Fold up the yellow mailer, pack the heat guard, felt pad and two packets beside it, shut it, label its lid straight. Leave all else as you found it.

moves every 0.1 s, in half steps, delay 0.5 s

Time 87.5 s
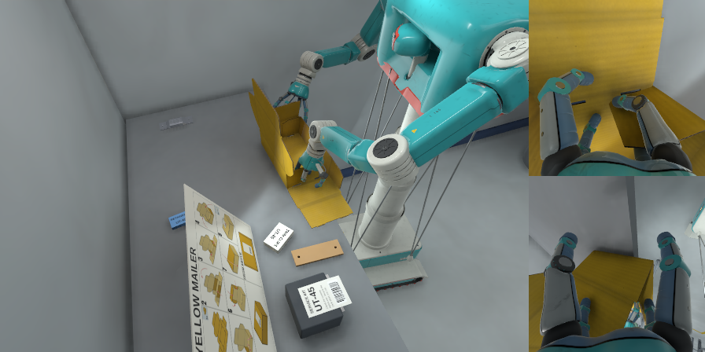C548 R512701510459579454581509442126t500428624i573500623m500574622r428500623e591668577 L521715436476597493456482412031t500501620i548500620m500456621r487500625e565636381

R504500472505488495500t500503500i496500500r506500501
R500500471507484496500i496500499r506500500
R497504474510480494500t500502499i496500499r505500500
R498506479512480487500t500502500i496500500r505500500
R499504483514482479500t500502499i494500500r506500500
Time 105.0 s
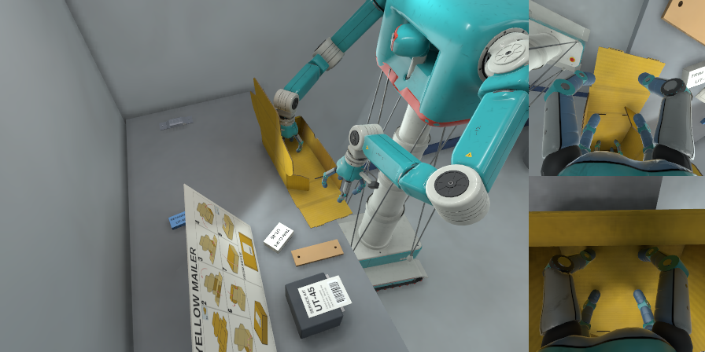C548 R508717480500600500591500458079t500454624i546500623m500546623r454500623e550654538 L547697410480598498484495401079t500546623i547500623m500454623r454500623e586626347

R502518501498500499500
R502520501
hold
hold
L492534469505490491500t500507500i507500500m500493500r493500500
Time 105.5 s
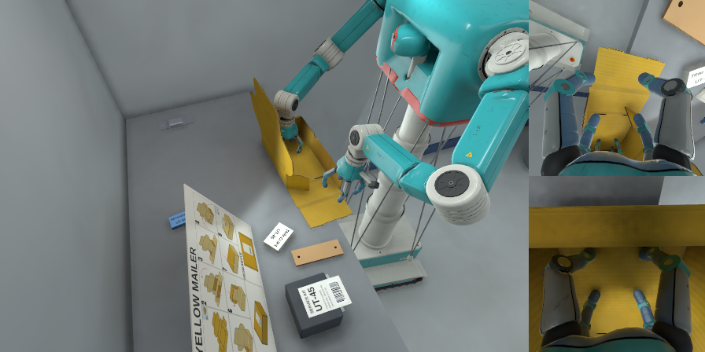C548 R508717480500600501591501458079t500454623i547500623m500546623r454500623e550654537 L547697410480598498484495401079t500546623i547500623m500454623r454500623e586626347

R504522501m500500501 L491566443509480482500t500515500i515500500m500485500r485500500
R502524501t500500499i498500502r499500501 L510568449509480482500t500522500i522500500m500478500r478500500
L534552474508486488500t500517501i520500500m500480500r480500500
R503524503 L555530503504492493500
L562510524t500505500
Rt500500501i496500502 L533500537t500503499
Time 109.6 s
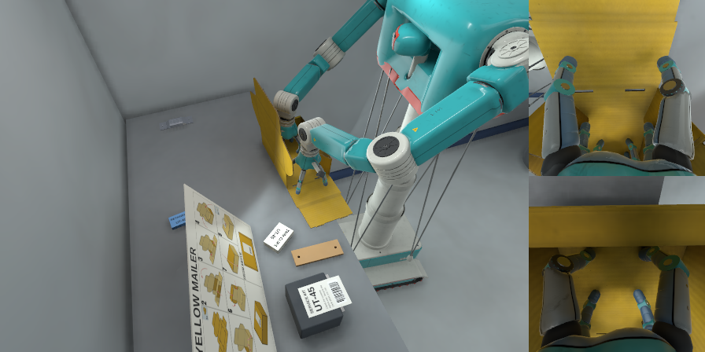C548 R508717480500600501591500458079t500454623i547500623m500546623r454500623e550653537 L522712436494600502459499409126t500573623i573500623m500427623r426500623e564634380

L552478426497490512500t500494500i490500500m500511500r511500500
L555460437493480523500t500495500i489500500m500512500r511500500
L555448445489472530500t500495500i490500500m500505500r505500500
Rm500500501 L551444452489470532500t500494500i496500500m500505500r504500500
L540452463492476527500t500493500i496500500r504500500
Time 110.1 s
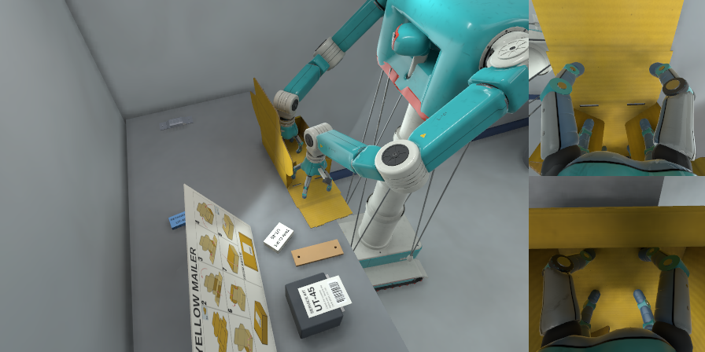C548 R508717480500600501591500458079t500454623i546500623m500546623r453500623e550653537 L528712427493600501459498409110t500561623i562500624m500438623r439500624e569633370

L522472481496486515500t500496500i488500499m500514499r514500499
L507488491496494507500t500501500i498500500m500502500r502500500
Lt500498500
Rr494500501 L496500499500500500500
hold
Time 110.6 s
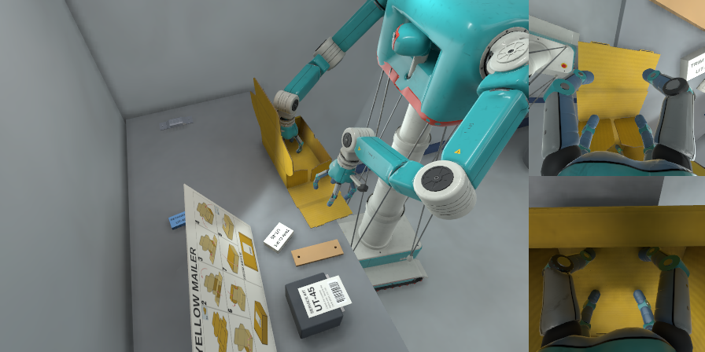C548 R508717480500600501591501458079t500454623i546500623m500546623r453500623e550653537 L542701410472596491479485403088t500552623i548500623m500451623r450500623e583628351

hold
L519520464503486518500
L541542429506472537500
L556552412508466544500
L551550415508466546500
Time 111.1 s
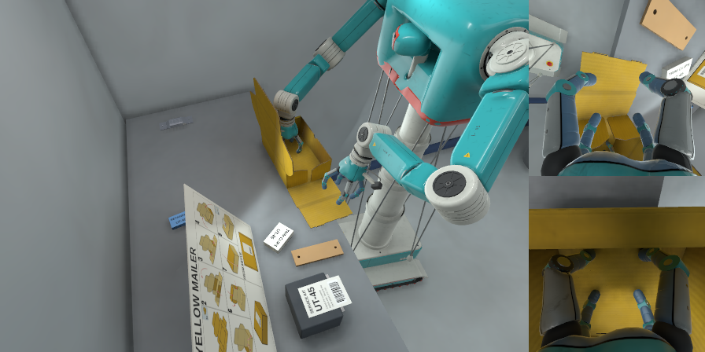C548 R508717480500600501591500458079t500454623i546500623m500546623r453500623e550653537 L545697407465593487487481403079t500547623i545500623m500455623r454500623e586628348

L544558425506468543500e602530483
L536568438506474537500e579536502
L523586463504484522500e546548519
L503592497502494509500e514558537
L482560543e484560548
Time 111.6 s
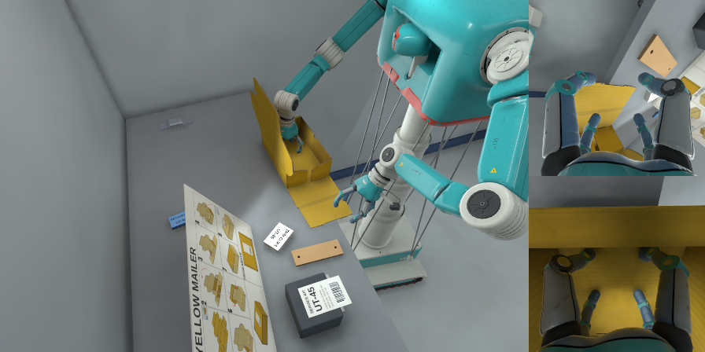C548 R508717480500600501591500458079t500454623i546500623m500546623r453500623e550653537 L554705393446582482511485402079t500546623i546500623m500454623r454500623e603632341

Rm500500499r495500500 L469514572e468548545
L475464553502504499500e474508511
L485428516505506495500
Ri491500502 L491412504508508494500
Rm500500501 L488410513507508496500
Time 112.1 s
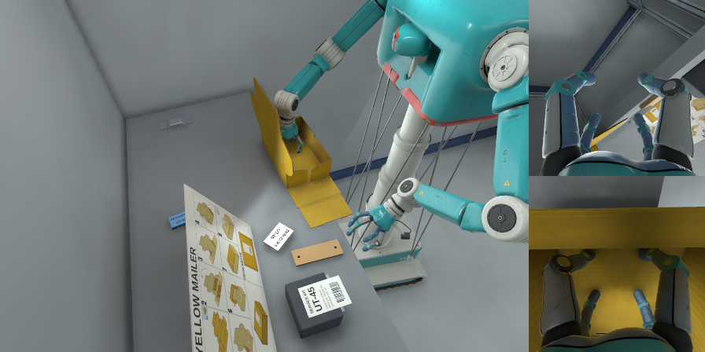C548 R508717480500600501591500458079t500454623i546500623m500546623r453500623e550653537 L560726383432569474529493405079t500546623i546500623m500454623r454500623e620644343

L483414524507508496500
L477418531508508494500
Ri492500501r496500501 L472426540509510490500m500499500e454468495
L465432548508512486500e439468503
L457442554504520480500
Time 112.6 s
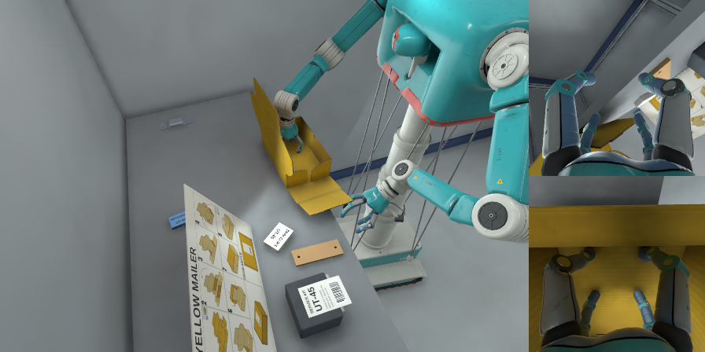C548 R508717480500600501591501458079t500454623i546500623m500546622r453500623e550653537 L556712393433571481524497403079t500546623i546500623m500454623r454500623e615643344

L452448559501530475500
L446458559499538473500
L445468555498540472500
L463480533499526483500
hold
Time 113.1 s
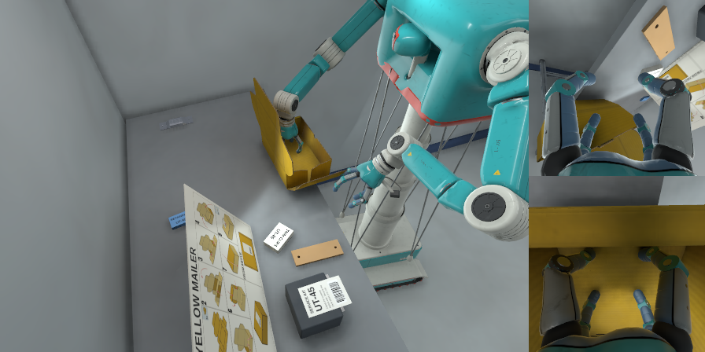C548 R508717480500600501591500458079t500454623i546500623m500546623r453500623e549653536 L549692404438578492514502401079t500546623i546500623m500454623r454500623e605634341

Rr496500502
L498500499
L496500501501500498500
Rr496500501 L493500504501504496500
L470498525502520486500
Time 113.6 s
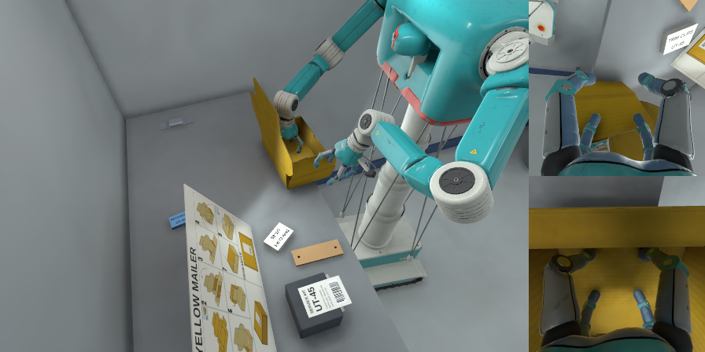C548 R508717480500600501591500458079t500454623i546500623m500546623r453500623e550653537 L538684417454589506486500401079t500546623i546500623m500454623r454500623e586623346

L445498549505538474500
L444504551510544465500
L459512540515538463500
L471518542513522477500
Rr496500500 L478526550509508492500
